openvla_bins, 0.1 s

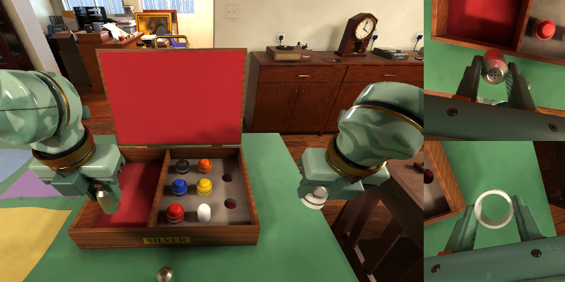R 207 103 398, 3 60 80, 100 6 -8, 43. L -203 101 382, 0 68 74, 100 0 0, 30. Base. Head 0 35. Camera 507, 0 -81 -58

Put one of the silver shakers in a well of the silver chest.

121 128 130 128 128 128 82 128 128 128 128 128 128 51 128 128 128 128 128
